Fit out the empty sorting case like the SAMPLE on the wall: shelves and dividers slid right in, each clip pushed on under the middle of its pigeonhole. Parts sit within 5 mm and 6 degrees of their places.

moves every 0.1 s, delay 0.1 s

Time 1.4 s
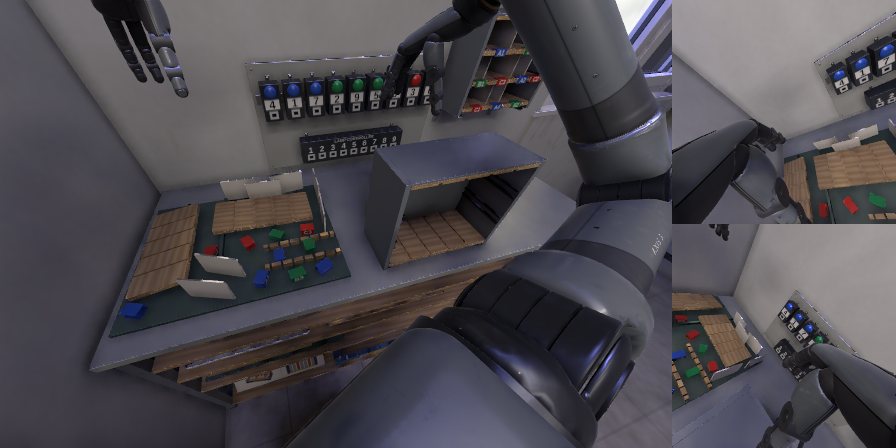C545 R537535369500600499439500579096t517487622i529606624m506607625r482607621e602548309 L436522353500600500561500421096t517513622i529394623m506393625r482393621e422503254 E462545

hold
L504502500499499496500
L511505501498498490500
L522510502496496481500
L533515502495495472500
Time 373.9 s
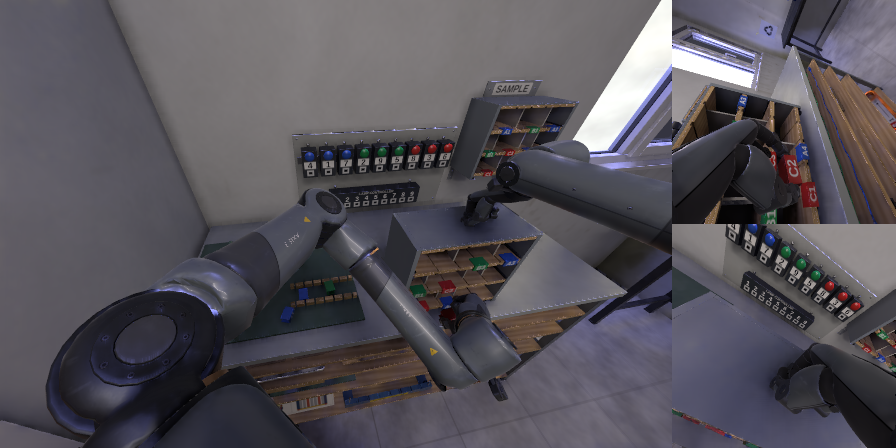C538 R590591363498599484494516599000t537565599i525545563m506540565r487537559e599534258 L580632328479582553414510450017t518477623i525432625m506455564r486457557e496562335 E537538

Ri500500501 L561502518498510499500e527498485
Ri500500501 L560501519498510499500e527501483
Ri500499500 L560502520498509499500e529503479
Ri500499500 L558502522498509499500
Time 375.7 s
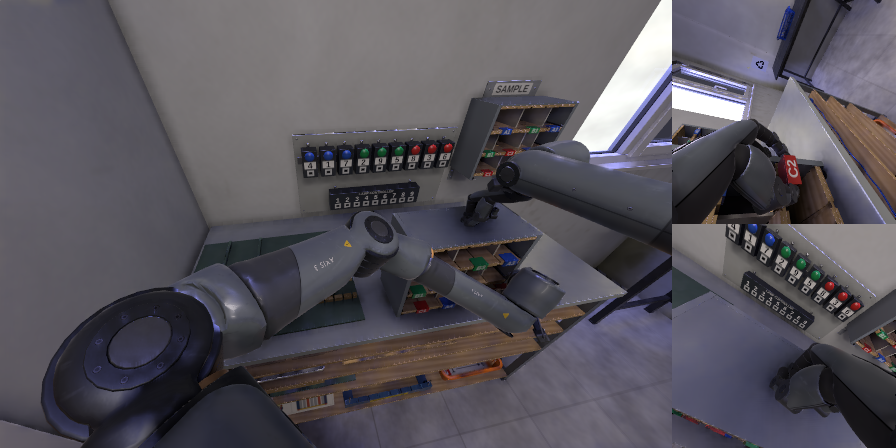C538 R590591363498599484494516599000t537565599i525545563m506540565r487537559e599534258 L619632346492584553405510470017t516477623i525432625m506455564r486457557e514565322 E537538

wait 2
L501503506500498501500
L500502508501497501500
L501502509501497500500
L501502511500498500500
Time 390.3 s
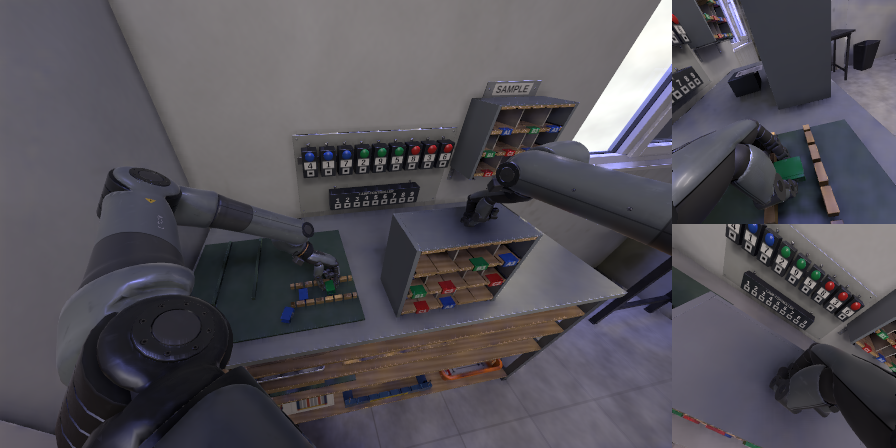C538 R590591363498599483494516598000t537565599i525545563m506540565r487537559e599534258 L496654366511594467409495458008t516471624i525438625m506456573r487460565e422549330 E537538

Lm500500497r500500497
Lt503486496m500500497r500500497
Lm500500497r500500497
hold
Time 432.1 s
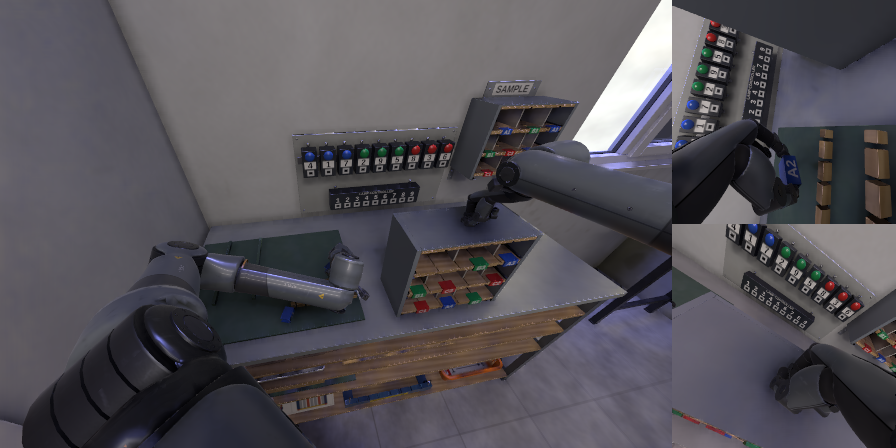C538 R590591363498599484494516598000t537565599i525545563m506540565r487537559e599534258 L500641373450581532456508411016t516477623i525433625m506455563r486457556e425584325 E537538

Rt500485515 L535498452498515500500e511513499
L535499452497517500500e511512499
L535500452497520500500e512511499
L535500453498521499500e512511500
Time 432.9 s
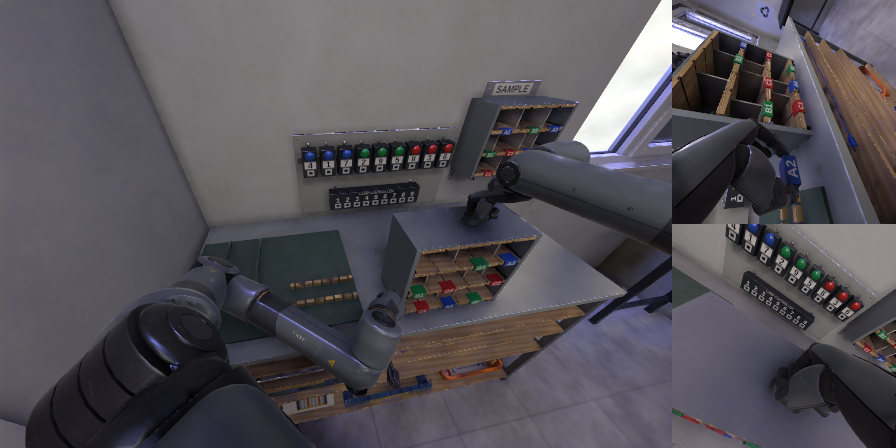C538 R590591363498599484494516598000t537565599i525545563m506540565r487537559e599534258 L532638331474583550416506446016t516477623i525433625m506455563r486457556e439596325 E537538

L560499492501512500500e547509504
L561498500501509500500e549505503
Ri500500501 L562497506502507499500e550501501
L562497512502504499500e550497499
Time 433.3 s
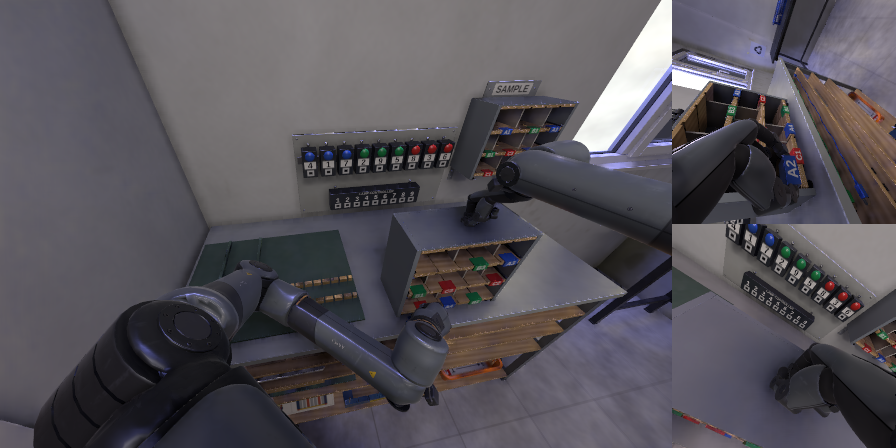C538 R590591363498599484494516598000t537565599i525545563m506540565r487537559e599534258 L560636325485581556407508464016t516477623i525433625m506455563r486457556e465600327 E537538

L561498516502503500500
L561498517502502499500
L561498518502502499500
L561498519503502499500
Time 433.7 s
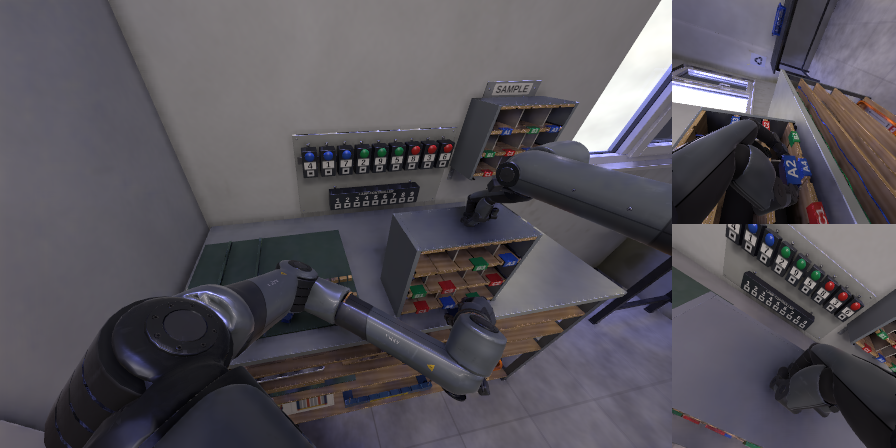C538 R590591363498599484494516598000t537565599i525545563m506540565r487537559e599534258 L586634329488579560406510469016t516477623i525433625m506455563r486457556e487597324 E537538

L552498524502502499500e538485492
L535500530501501499500e523486497
L517502532
L506503526
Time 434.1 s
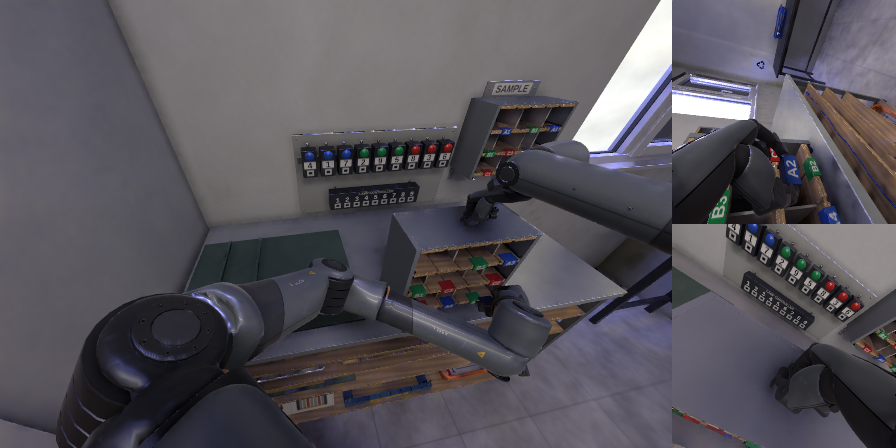C538 R589591363498599484494516598000t537565599i525545563m506540565r487537559e599534258 L604632338489577564405511471016t516477623i525433625m506455563r486457556e498591321 E537538

L501503518
hold
hold
hold
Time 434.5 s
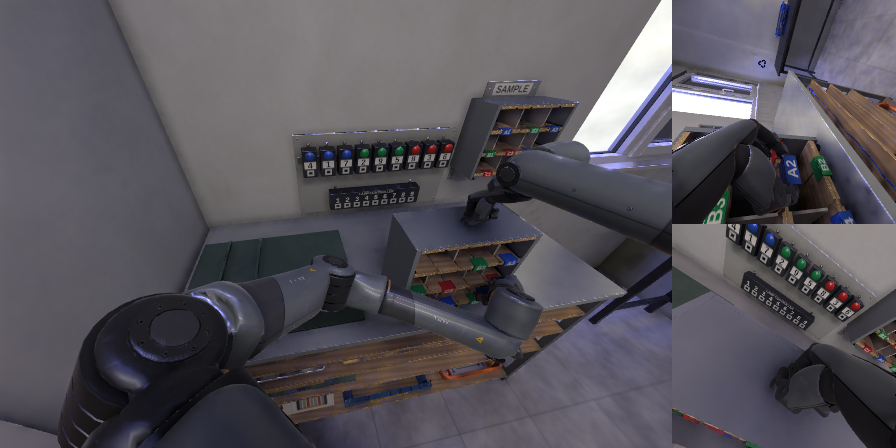C538 R590591363498599484494516598000t537565599i525545563m506540565r487537559e599534258 L605632343490577563405512471016t516477623i525433625m506455563r486457556e498591322 E537538

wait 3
L503504504
hold
Rt499484515
L502503504
hold
L501503505
L500503507500499501500
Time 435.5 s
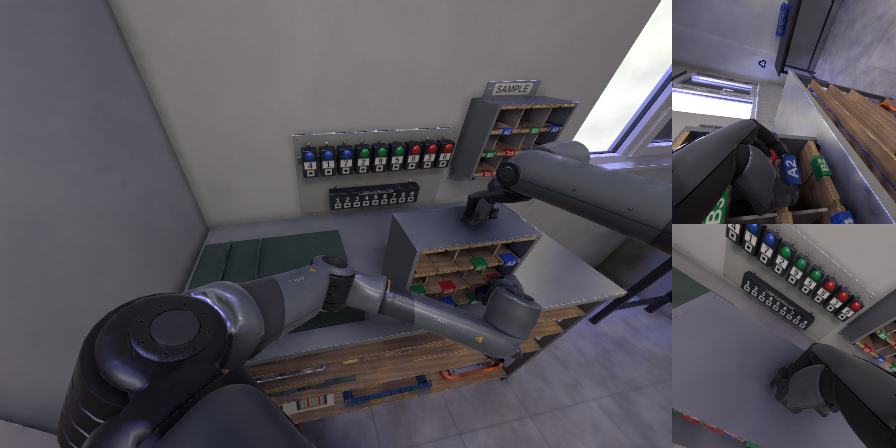C538 R590591363498599484494516598000t537565599i525545563m506540565r487537559e599534258 L605632343490577563405512471016t516477623i525433625m506455563r486457556e498591322 E537538

L500502509
L500502511500499500500
L500503512
L501503512
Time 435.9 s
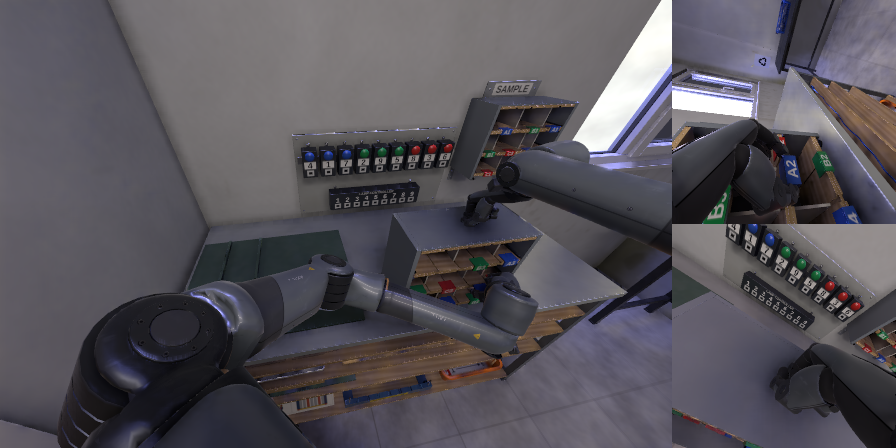C538 R590591363498599484494516598000t537565599i525545563m506540565r487537559e599534258 L603631346489576564405512470016t516477623i525433625m506455563r486457556e497591322 E537538

L501503511
L501503511
L501504511
hold
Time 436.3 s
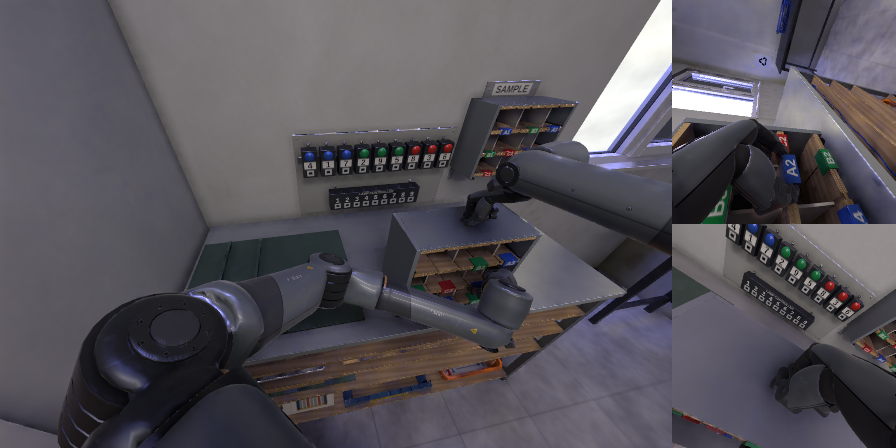C538 R590591363498599484494516598000t537565599i525545563m506540565r487537559e599534259 L603631348490576564405512470015t517476623i525434625m506455563r486457556e497591323 E537538

Rt499484516
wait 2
L502504504
Lt500488498
hold
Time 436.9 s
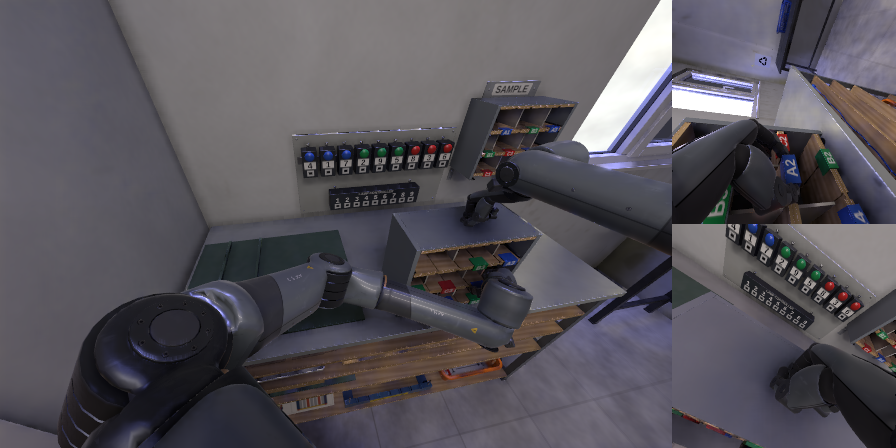C538 R590591363498599484494516598000t537565599i525545563m506540565r487537559e599534259 L603631348489576564405512470015t517476623i525434625m506455563r486457556e497591323 E537538

hold
L502503504
hold
hold
Rt500483515
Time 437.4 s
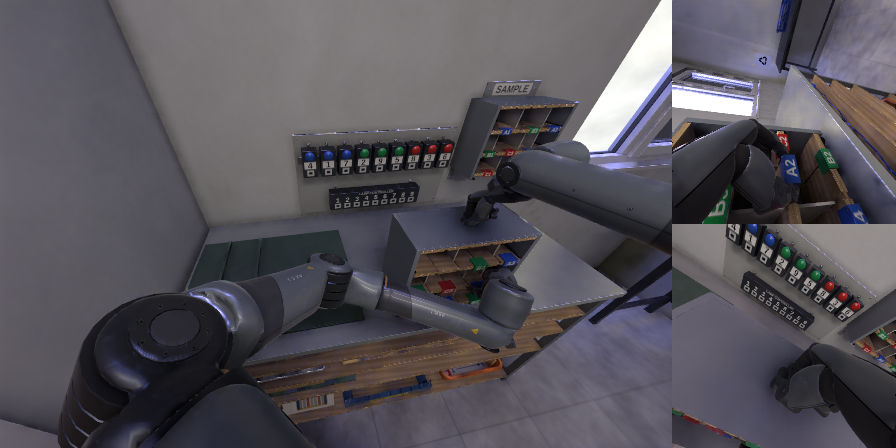C538 R590591363498599484494516599000t537565600i525545563m506540565r487537559e599534258 L603631348489576564406512469015t517476623i525434625m506455563r486457556e497591323 E537538

Lt500491499i499508498
Lt500498500i500502500
Lt500501500i500499500
Rt499483515 Lt500501500i500499500
Lt500502500i500498500
Lt500502500i500498500
Ri500499500 Lt500506500i501492500m500501502r500501502
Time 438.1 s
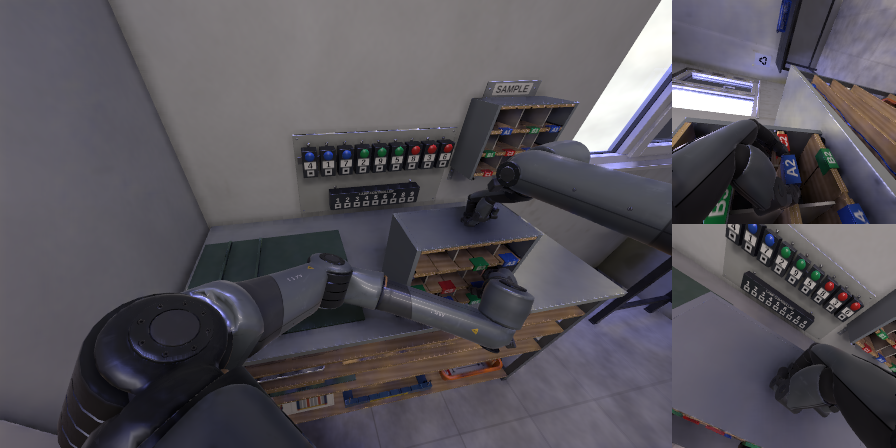C538 R590591363498599484494516599000t537565600i525545563m506540565r487537559e599534258 L603631348489576564405512470019t517479623i525431625m506455563r486457556e497591323 E537538

Lt500511500i501487500m500500506r500501505
L503504504i501486500m500500506r500501505
Lt500504500i501489499m500500506r500501505
Li501492499m500500505r500501505
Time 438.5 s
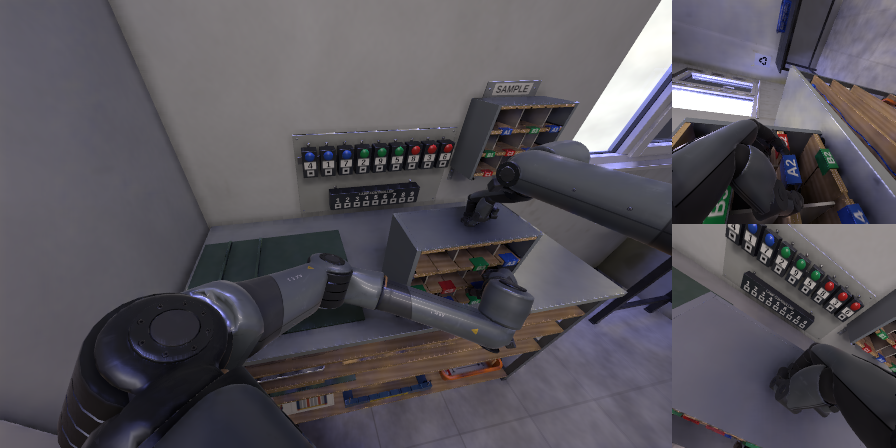C538 R590591363498599484494516599000t537565600i525545563m506540565r487537559e599534258 L603631348489576564405512470034t517488623i527420625m506455569r487458561e497591323 E537538

Lt500498500m500501505r500501505
Rt499484515 Lt500499500
L502504504i501496501
L502504502
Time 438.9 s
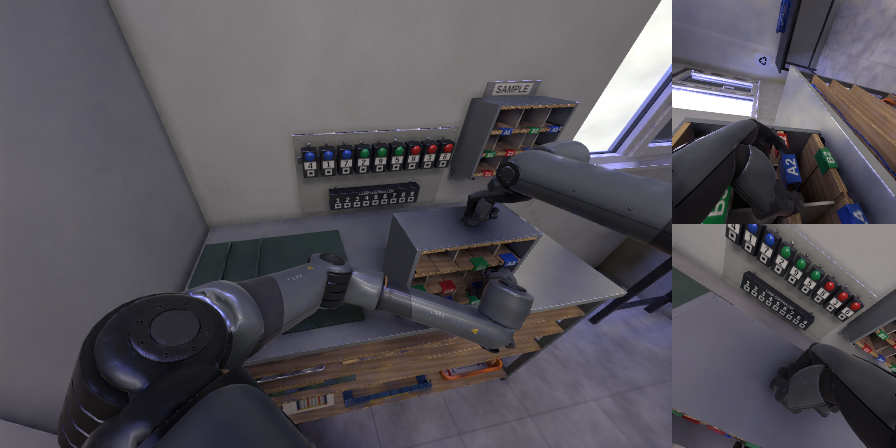C538 R590591363498599484494516599000t537565600i525545563m506540565r487537559e599534258 L603631348489576564405512470033t517487623i527418624m506456574r487460566e497591323 E537538

L504504496i500498501
L506504491500499500500
L506504490503498500500i500503500
L506504492506496499500i500504500
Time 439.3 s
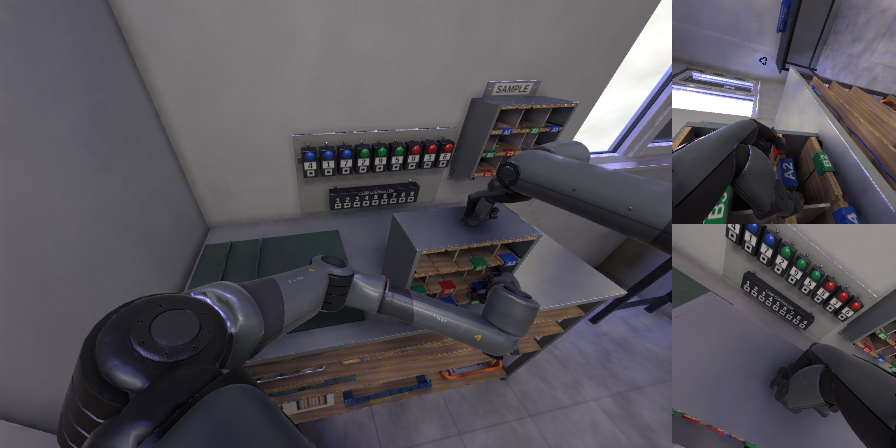C538 R590591363498599484494516599000t537565600i525545563m506540565r487537559e599534258 L604631344489576564406513469035t517487623i527416625m506456575r487459566e498591322 E537538

L506504495509495498500i500504500
L507503497510494497500
L506503500509495497500
L505503501506497498500
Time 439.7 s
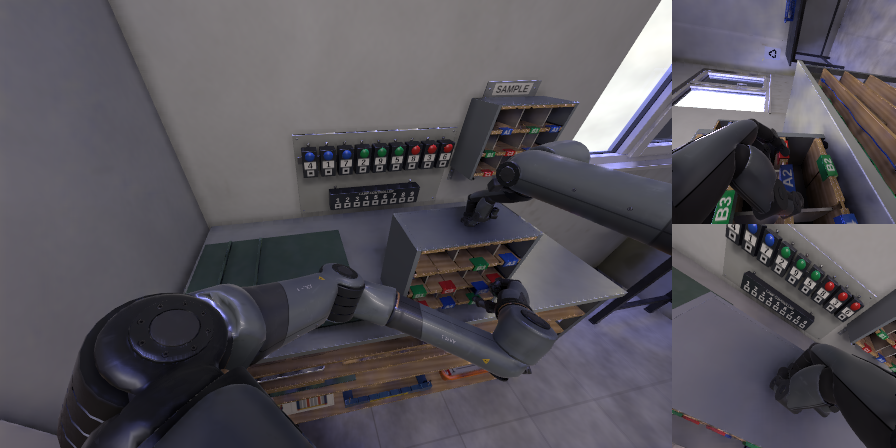C538 R590591363498599484494516599000t537565600i525545563m506540565r487537559e599534258 L605631341486567573409521464033t517487623i527420625m506456575r487459566e502593318 E537538

hold
hold
Rt500484515
Lt500496500i500505500
hold
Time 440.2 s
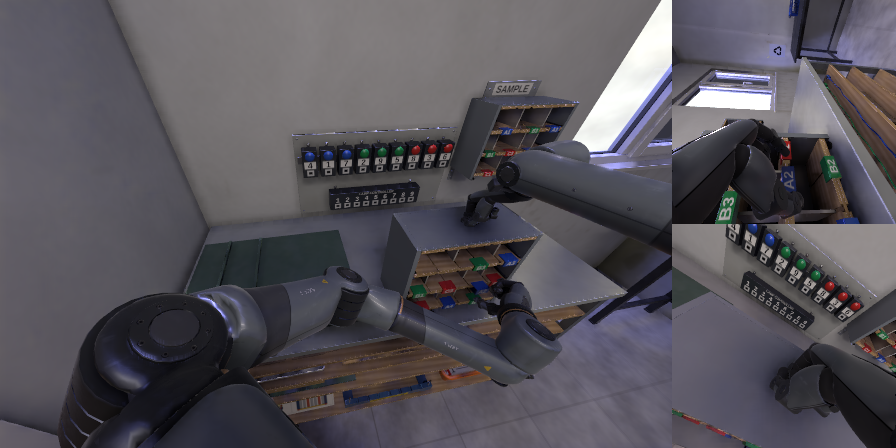C538 R590591363498599484494516599000t537565600i525545563m506540565r487537559e599534258 L606631341486564576410524463032t517487623i526421625m506456575r487459566e504593316 E537538

Lt500496500i500505500
Lt500496500i500505500
Li500505500
Lt500496500i500505500
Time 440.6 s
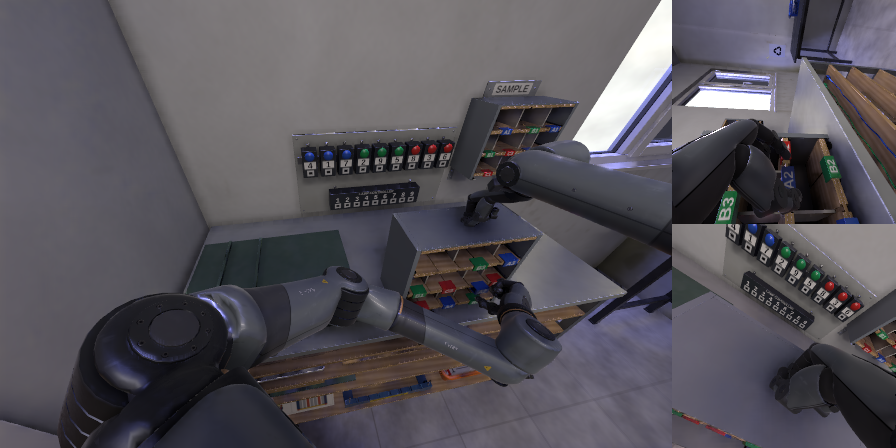C538 R590591363498599484494516599000t537565600i525545563m506540565r487537559e599534258 L606631341486564576410523463024t517482623i526427625m506456575r487460566e504593316 E537538

Lt500496500i500505500
Lt500496500i500505500
Lt500496500i500505500
Rt499485514 Lt500496500i500505500
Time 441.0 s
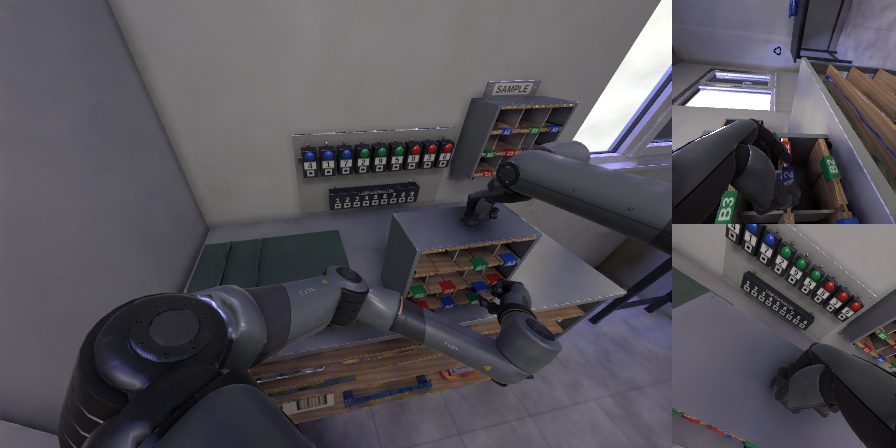C538 R590591363498599484494516599000t537565600i525545563m506540565r487537559e599534258 L606631341486564576410523463017t517478623i525433625m506456575r487459566e504593316 E537538

Lt500496500i500506500
Lt500496500i500506500
Lt500496500i500506500
Rt499485515 Lt500496500i500505500
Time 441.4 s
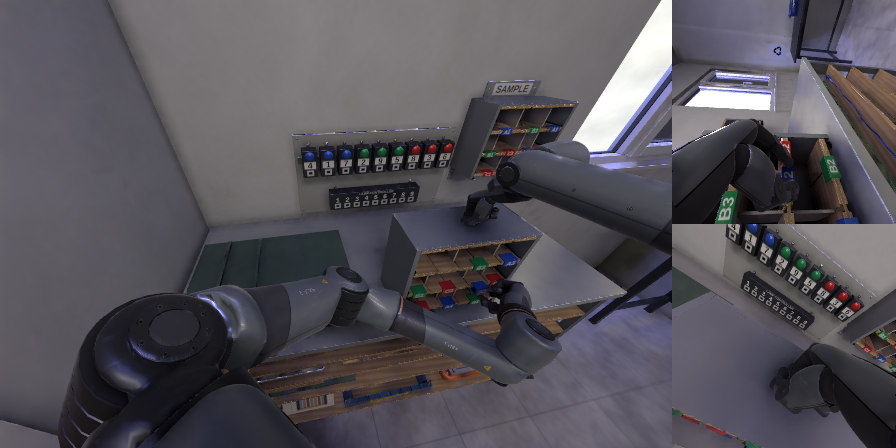C538 R590591363498599484494516598000t537565599i525545563m506540565r487537559e599534258 L606631341486564576410523463009t517474624i525440625m506456575r487459566e504593316 E537538

Lt500496500
Lt500496500
Lt500495500
Lt500495500
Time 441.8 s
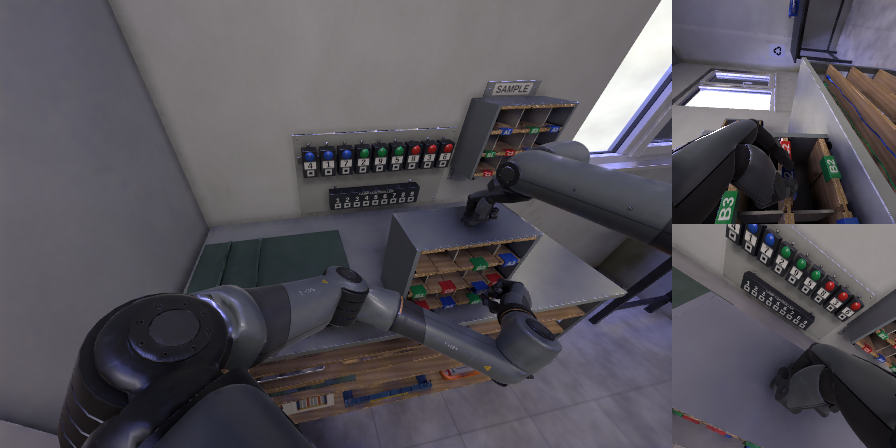C538 R590591363498599484494516598000t537565599i525545563m506540565r487537559e599534258 L606631341486564576410523463003t517469624i524444625m506456575r487459566e504593316 E537538

Lt499495500
Lt500497499i500504498
L502503505t500498500i500500499
L502504507i500499500
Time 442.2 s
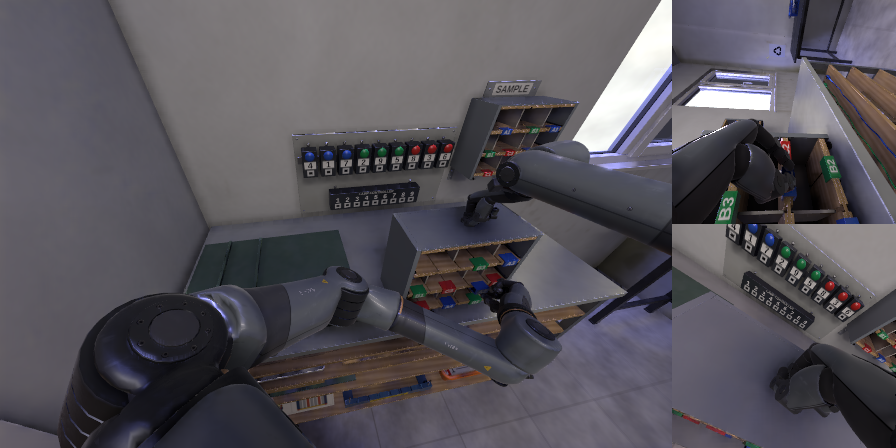C538 R590591363498599484494516598000t537565599i525545563m506540565r487537559e599534258 L606631341486564576410523463000t517464623i524446624m506456575r487459566e504593316 E537538

L501504510
L500503513
L500503516
L499504520500499501500t498499500
